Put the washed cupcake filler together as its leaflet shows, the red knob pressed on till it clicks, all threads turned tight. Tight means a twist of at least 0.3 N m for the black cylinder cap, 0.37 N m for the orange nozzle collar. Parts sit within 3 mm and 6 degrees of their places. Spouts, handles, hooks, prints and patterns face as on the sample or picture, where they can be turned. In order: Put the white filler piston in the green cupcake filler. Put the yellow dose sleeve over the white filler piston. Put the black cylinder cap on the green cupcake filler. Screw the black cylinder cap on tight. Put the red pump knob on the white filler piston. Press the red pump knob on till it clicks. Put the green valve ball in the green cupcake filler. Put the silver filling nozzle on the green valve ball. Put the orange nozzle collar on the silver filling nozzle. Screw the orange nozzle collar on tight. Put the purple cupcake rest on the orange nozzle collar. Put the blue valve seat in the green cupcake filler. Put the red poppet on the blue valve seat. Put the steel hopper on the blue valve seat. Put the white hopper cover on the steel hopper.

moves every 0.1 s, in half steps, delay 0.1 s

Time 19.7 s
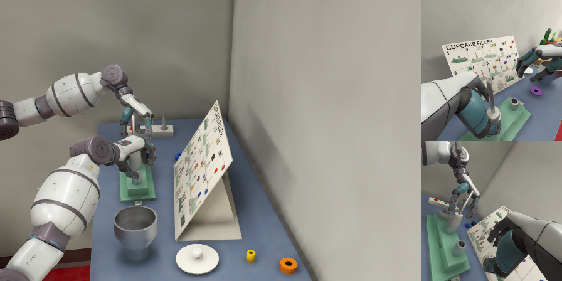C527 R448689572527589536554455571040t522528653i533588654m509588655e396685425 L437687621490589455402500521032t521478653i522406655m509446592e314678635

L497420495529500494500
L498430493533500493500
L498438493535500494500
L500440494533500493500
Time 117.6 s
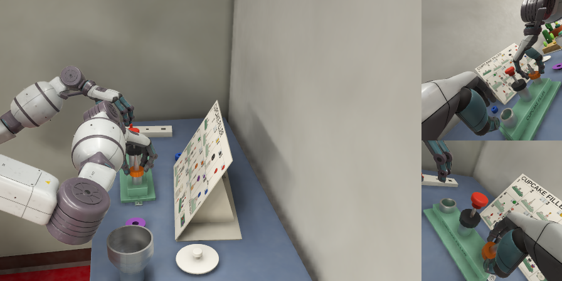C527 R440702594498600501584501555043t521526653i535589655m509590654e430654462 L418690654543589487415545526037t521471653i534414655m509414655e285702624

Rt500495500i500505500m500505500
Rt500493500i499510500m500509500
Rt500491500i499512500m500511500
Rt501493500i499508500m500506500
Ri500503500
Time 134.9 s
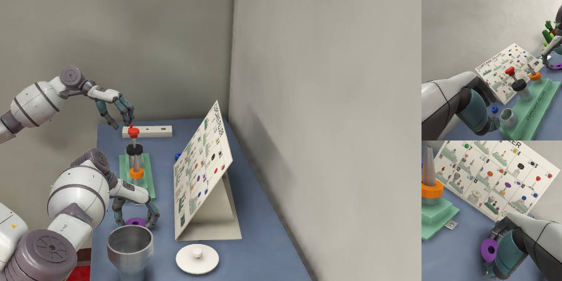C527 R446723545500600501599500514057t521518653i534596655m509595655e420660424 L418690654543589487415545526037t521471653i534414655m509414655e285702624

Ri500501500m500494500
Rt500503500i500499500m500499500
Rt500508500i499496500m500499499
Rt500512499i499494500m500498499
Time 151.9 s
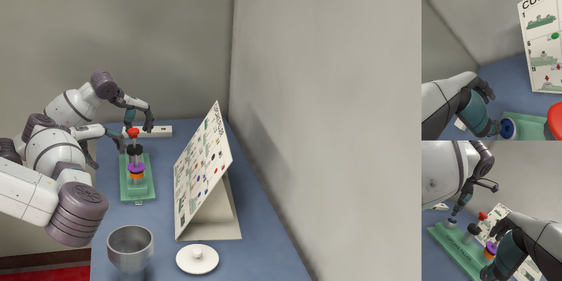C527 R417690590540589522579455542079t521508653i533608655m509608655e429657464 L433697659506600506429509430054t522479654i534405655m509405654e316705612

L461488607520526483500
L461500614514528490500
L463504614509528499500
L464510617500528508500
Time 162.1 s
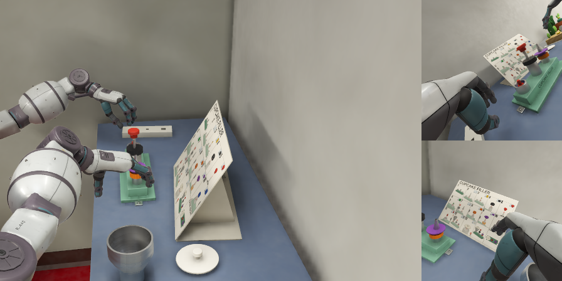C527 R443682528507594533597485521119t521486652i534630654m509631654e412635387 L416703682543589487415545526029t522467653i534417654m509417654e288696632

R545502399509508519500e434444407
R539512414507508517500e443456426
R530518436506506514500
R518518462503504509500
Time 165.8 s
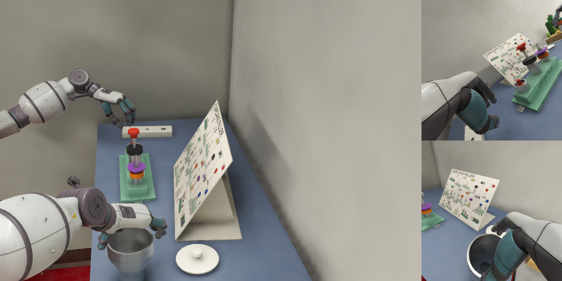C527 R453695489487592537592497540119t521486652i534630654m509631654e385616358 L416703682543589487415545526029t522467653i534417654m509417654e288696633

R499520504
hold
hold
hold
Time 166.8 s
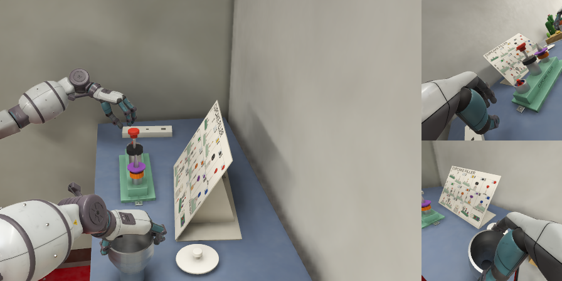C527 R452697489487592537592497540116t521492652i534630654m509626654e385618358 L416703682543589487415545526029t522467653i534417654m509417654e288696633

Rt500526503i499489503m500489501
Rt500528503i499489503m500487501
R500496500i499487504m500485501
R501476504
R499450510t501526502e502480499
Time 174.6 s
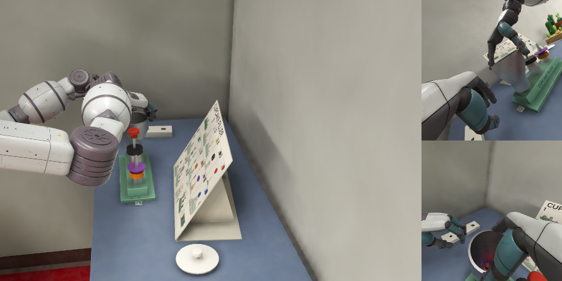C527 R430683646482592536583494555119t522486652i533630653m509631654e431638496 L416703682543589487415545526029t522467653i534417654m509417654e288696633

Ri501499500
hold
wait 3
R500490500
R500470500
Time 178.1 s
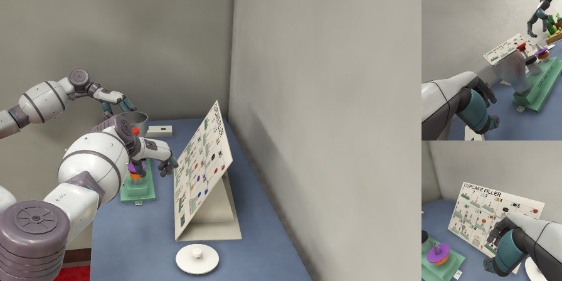C527 R463684546490591540595498530042t522527653i534589655m509590655e424631403 L416703682543589487415545526029t522467653i534417654m509417654e288696633

R547530393498508501500e455486421
R550532396499510502500e457486428
R556534400499510502500e458486437
R559540403499510502500e462490447
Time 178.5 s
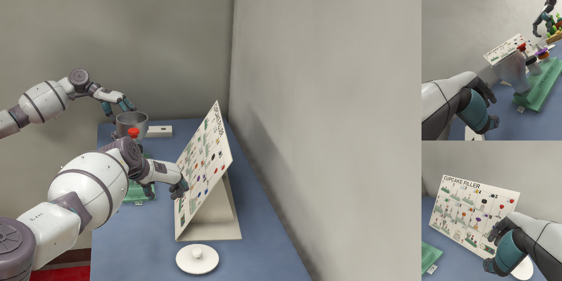C527 R472690527491591539597499525042t522527653i534590654m509590655e416629389 L416703682543589487415545526029t522467653i534417654m509417654e288696633

R568536408500510500500e467488457
R570544413499508502500
R575550427499508502500
R577552440499508502500
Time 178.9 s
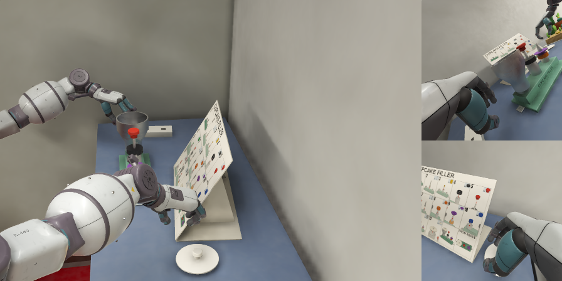C527 R486698510492591540598500519042t522527653i534590654m509590655e411627382 L416703682543589487415545526029t522467653i534417654m509417654e288696632

R564552463500508500500
R545544482
R520528496498504499500
hold
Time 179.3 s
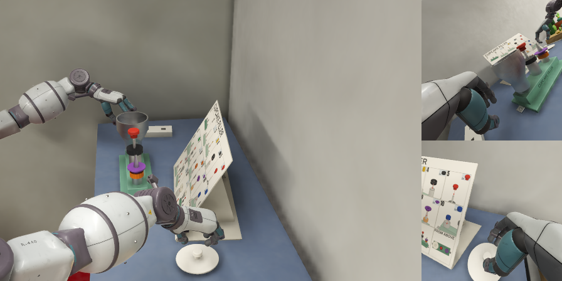C527 R496707505493591540599501516042t522527653i534590654m509590655e411631384 L416703682543589487415545526029t522467653i534417654m509417654e288696633

R500500500
R500498500501500498500
R500500500
hold
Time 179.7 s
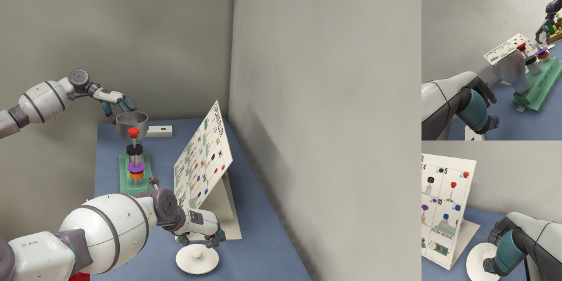C527 R496707505494592540599500515042t522527653i534590654m509590655e411631384 L416703682543589487415545526029t522467653i534417654m509417654e288696633

hold
R499518504
R500536508e507512512
R498548512e508518515
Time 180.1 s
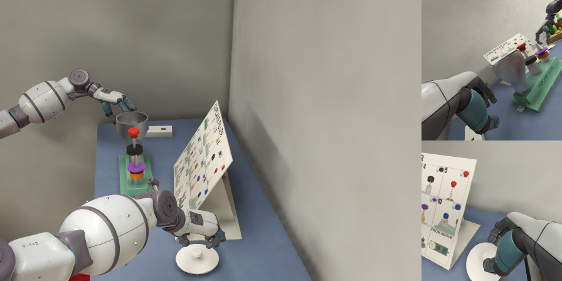C527 R495711506494592540599500515042t522527653i534590654m509590655e412632385 L416703682543589487415545526029t522467653i534417654m509417654e288696633

R501544511e506518514
R500540508
R498532506
R497518503
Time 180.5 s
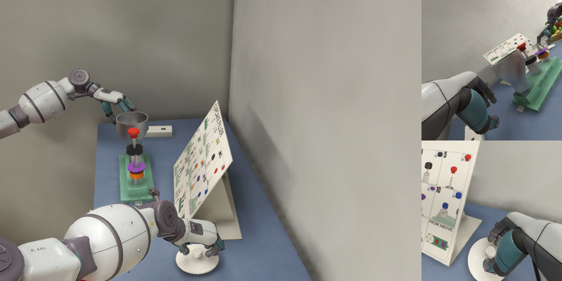C527 R495719508494591540599500515042t522527653i534590654m509590655e413636388 L416703682543589487415545526029t522467653i534417654m509417654e289696633

hold
hold
hold
R500502500
hold
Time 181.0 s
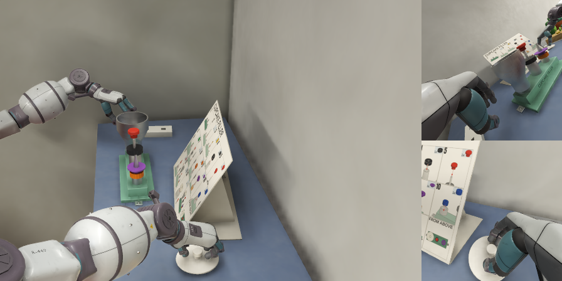C527 R495719508494591540599500515042t522527653i534590654m509590655e412636388 L416703682543589487415545526029t522467653i534417654m509417654e288696633

Rt500503500i500499501m500498500
Rt500506500i500496501m500495500
Ri500495500m500495500
Rt500505500i500493500m500495500
Rt500504500i500493500m500495500
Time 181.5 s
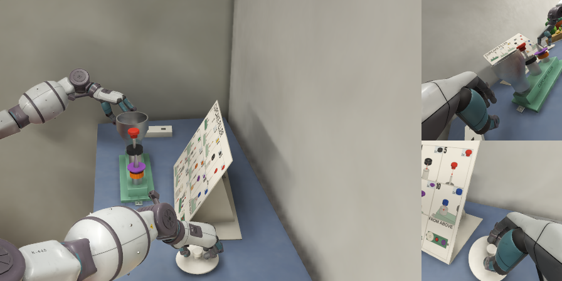C527 R495719508494591540599500515033t522532653i534586655m509585655e413636388 L416703682543589487415545526029t522467653i534417654m509417654e288696633

Rt500504500i500494500m500495500
Rt499504500i500493500m500494500
Rt499505500i500493500m500494500
Rt499500500i500498500m500498500
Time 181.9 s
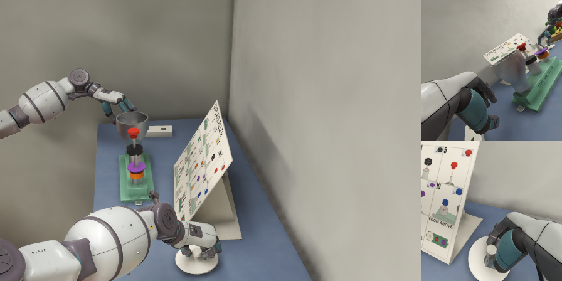C527 R495719508494591540599500515022t522536654i534578655m509579655e413636388 L416703682543589487415545526029t522467653i534417654m509417654e288696633

Rt501506498i499497498m500498498
Rt501512497i499495498m500496498
Rt502516495i499493497m500494497
R500496500i499493498
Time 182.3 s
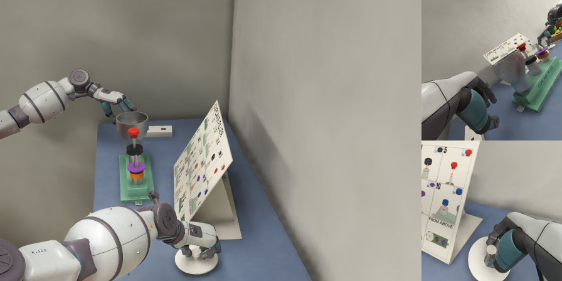C527 R495719508494592540599500515020t522537653i534577655m509578654e413636388 L416703682543589487415545526029t522467653i534417654m509417654e288696633

R496474499i499492498m500493497
R489448497
R464424493500498500500t501514497
R440418492
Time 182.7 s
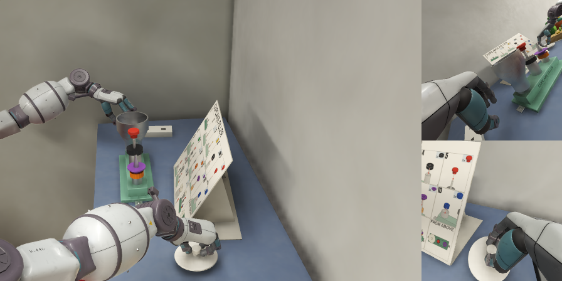C527 R492710507494592540599500515019t522537653i534577655m509578654e411633385 L416703682543589487415545526029t522467653i534417654m509417654e288696633

R418420494500496500500e472458454
R406426499e472460456
R402430506499496502500
R402438514
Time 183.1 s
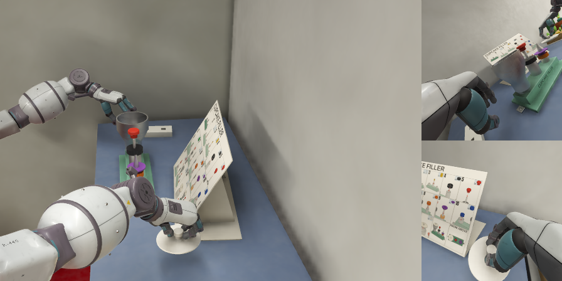C527 R477697506494592540599499517019t521537653i534577655m509578654e405626376 L416702682543589487415545526029t522467653i534417654m509417654e288696633

R402440527499496502500
R402442535499496502500
R406444549499496502500
R412448561499496502500e526498525
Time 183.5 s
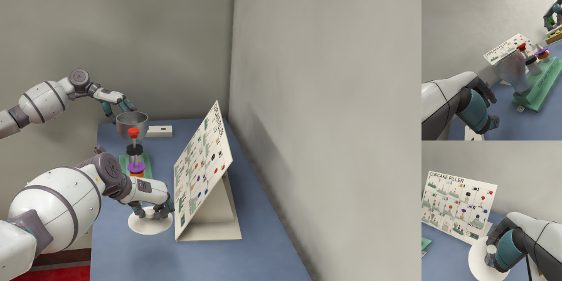C527 R456683512493592539598500519019t521537653i534576655m509578654e404624374 L416703682543589487415545526029t522467653i534417654m509417654e289696633

R420450576e543504544
R430454585499496502500e555510561
R440460595499496502500e564518578
R452462603500496500500t503515496m499493498e570520594
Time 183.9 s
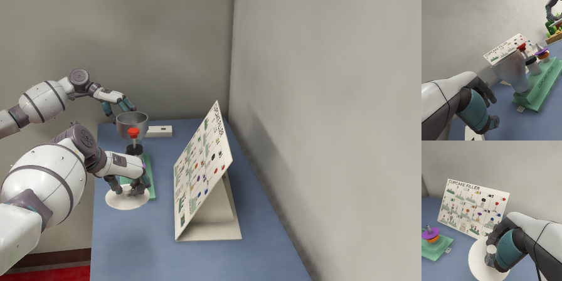C527 R443675526492592539598500521019t521537653i534576655m509578654e414626385 L416703682543589487415545526029t522467653i534417654m509417654e288696633

R463464608500496500500e570518607
R470470612e569518615
R478476614499496502500e563516622
R483478616502496501500e556512624
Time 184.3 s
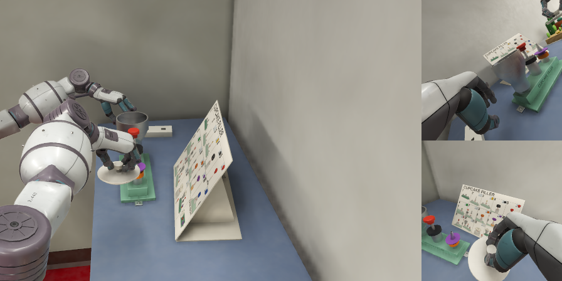C527 R435668550490592539597501523019t522537653i534577655m509577655e427629408 L416703682543589487414545526029t522467653i534417654m509417654e288696633

R491478619502496501500e548508623
R494484617500496500500e541506625
R497484618e534502623
R498486616501498498500e526500621
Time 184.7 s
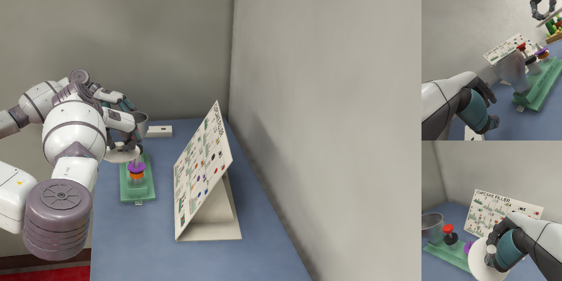C527 R433664571489592538597501526019t522537653i534577655m509577655e436630433 L416703682543589487415545526029t522467653i534417654m509417654e288696633

R500488617502498499500e520500619
R502492618502496499500e515500615
R504494618e509500616
R504496618500498500500e501496613
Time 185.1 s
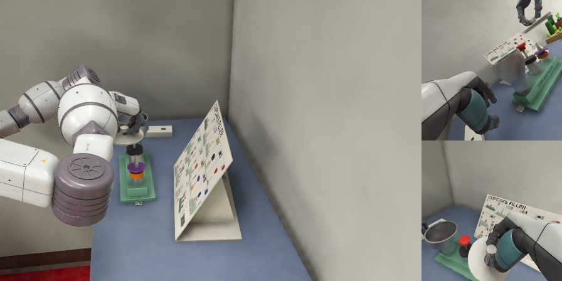C527 R433662598488592538596501528019t522537653i534577655m509577655e439630457 L416703682543589487415545526029t522467653i534417654m509417654e288696633

R502498618500498500500e495496611
R500500617501496498500e490496610
R496504616e486500609
R494506615502498499500e480498607
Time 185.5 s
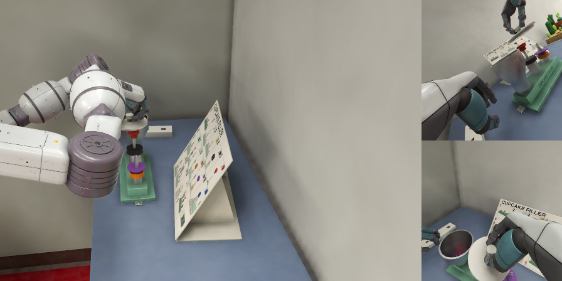C527 R433662621487592537595501530019t522537653i534577655m509577655e438629480 L416703682543589487415545526029t522467653i534417654m509417654e288696633

R490510614502498499500e477500604
R486514609502498499500e472502598
R483522585502498499500e472508577
R486524559e479510550
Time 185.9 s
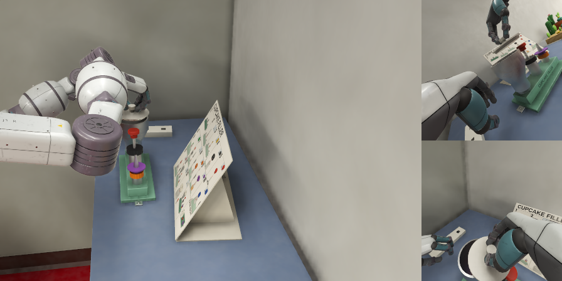C527 R431664641486592537595501531019t522537653i534577655m509577655e432629500 L416703682543589487414545526029t522467653i534417654m509417654e288696633

R494516527
hold
hold
hold
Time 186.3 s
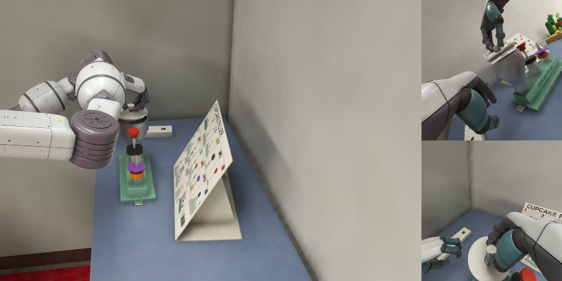C527 R429667647487591538595500532019t522537653i534577655m509577655e431630503 L416703682543589487415545526029t522467653i534417654m509417654e289696633

hold
hold
hold
hold
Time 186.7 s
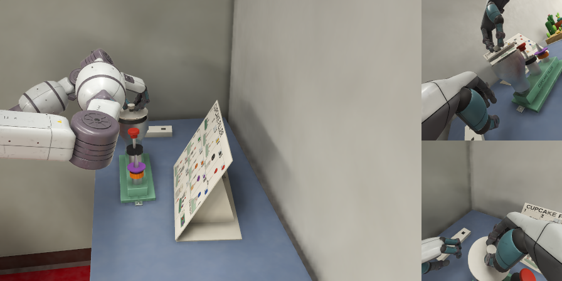C527 R429667646487591538595500532019t522537653i534577655m509577655e431630503 L416703682543589487415545526029t522467653i534417654m509417654e288696633

R502512501
R502522501
R502526501
R502518501
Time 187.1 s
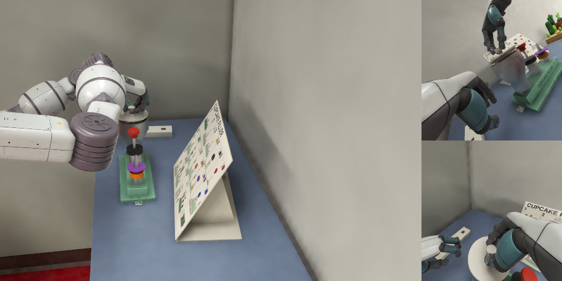C527 R430670646487591538595501532019t522537653i534577655m509577655e431632503 L416703682543589487415545526029t522467653i534417654m509417654e288696633

R500514500
R500516500
hold
R500506500
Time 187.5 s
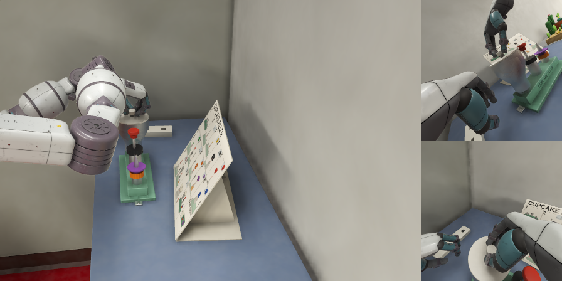C527 R430673647487591539595500532019t522537653i534577655m509577655e430633502 L416702682543589487415545526029t522467653i534417654m509417654e288696633

Rt501515496m500494498
hold
hold
R500504500500496500500t500507498i499496499m500497499
R500504500500494500500t501500500i499500500m499500500
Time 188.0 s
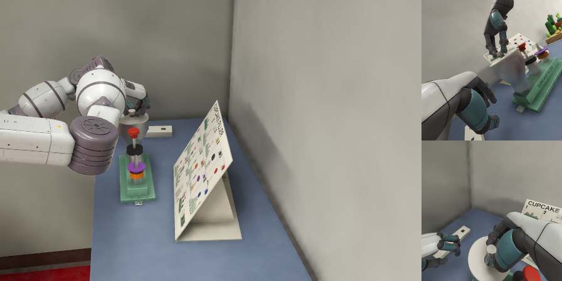C527 R430673647487591539595500532019t522537653i534577655m509577655e430634502 L416703682543589487415545526029t522467653i534417654m509417654e288696633

R500504500500492500500t500499500i500501500m500501500
R500504500500494500500
R502504501500496500500t500499500i500501500m500502500
Ri500501500
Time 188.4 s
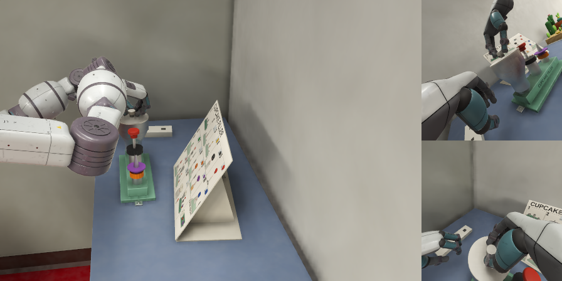C527 R430673646486591538593500536022t523535654i534578655m509578654e431634501 L416703682543589487415545526029t522467653i534417654m509417654e288696633

Rt500495500i500506500m500506501
Rt499492500i500509500m500511501
Rt499492500i500510500m500515501
R500498500m500514500 L501496502498498499500
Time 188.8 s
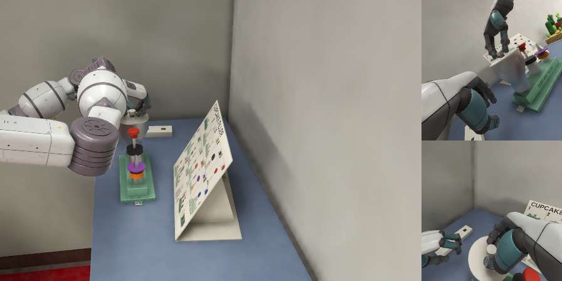C527 R430673647485591538593500536035t522529654i534585655m509584654e431634501 L416703682543589487415545526029t522467653i534417654m509417654e288696633

R500480500498498499500m500510500e506480502 L504478507498492499500
R498454499497498495500m500504500e510464503 L510456516500482500500
R490424491494494486500m500496500e514442502 L513426525502474501500
R482412478491490476500m500494500e515432498 L516410530500466500500
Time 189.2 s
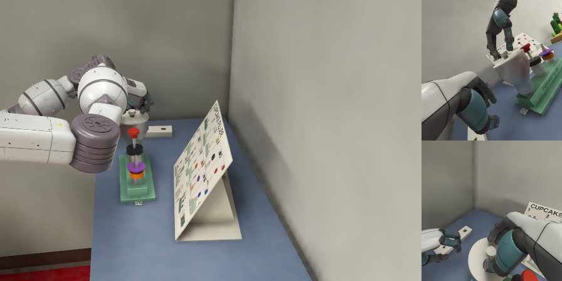C527 R429665646488593536592497538046t521526654i534590655m509595654e432628502 L418695685544589491412545517029t522467653i534417654m509417654e289695634

R473412458488486469500e519428485 L517400534501462498500
R464426441487486469500e520432475 L519400535501462498500
R456444426487486469500e521440465 L519404535500464500500
R454456419487488469500e520444460 L519406533500464500500
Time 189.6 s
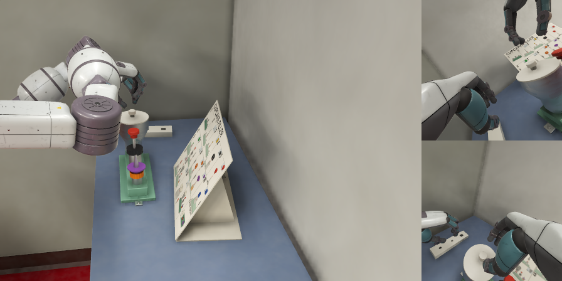C527 R423650635506596529586480547044t521526654i534590655m509590654e436614497 L421675693545589502411545494029t522467653i534417654m509417654e293692638

R452470416487488469500e516450461 L515424527500470500500
R454480419488488471500e514456462 L511444520502478501500
R460488431489490476500 L507470511502488501500
R470496449491492483500 L503490503
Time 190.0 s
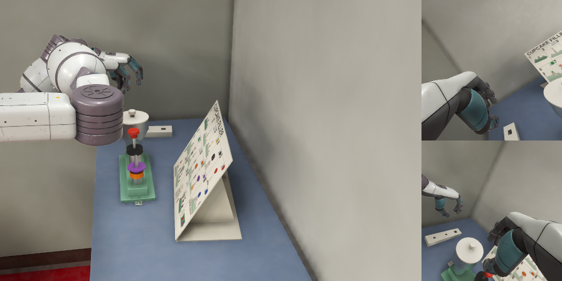C527 R415645619524594523576467556044t521526654i534590655m509590654e439605490 L424662698544589510413545480029t522467653i534417654m509417654e298688641

R483502472
L499500502501500498500
hold
hold
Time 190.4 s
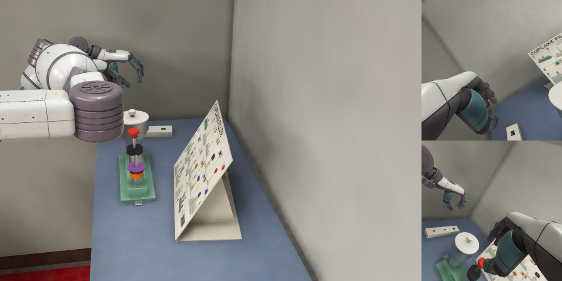C527 R413645615527594521574466558044t521526654i534590655m509590654e439604488 L424662698544589510413546479029t522467653i534417654m509417654e298689640

hold
hold
hold
hold
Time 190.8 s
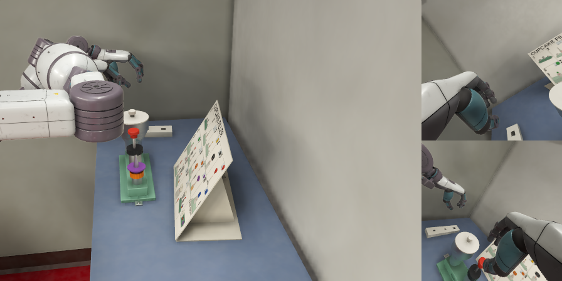C527 R413645615527594521574466558044t521526654i534590655m509590654e439604488 L424662698544589510413546480029t522467653i534417654m509417654e298689640

hold
hold
hold
hold
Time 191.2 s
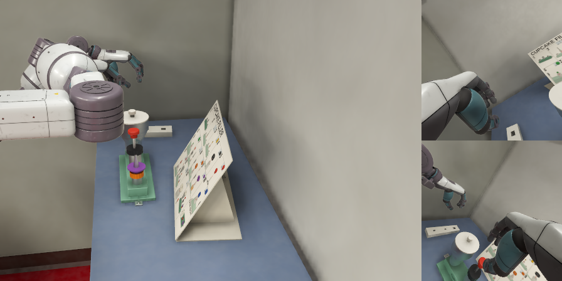C527 R413645615527594521574466558044t521526654i534590655m509590654e439604488 L424662698544589510413546480029t522467653i534417654m509417654e298689640

done
